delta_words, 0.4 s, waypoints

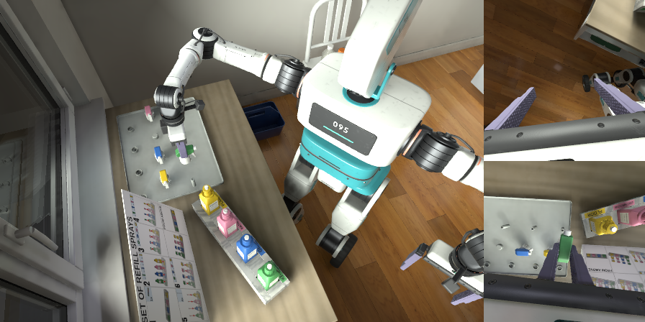R -221 908 658, -1 100 1, 23 1 -97, 23. L 481 914 222, 0 100 0, -76 0 64, 128. Base. Camera 1168, -2 83 56, 100 2 0

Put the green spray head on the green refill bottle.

R right 60 up 11 near 81 ccw 25 tipright 1 close 23 L right 1 up 1 B500500500
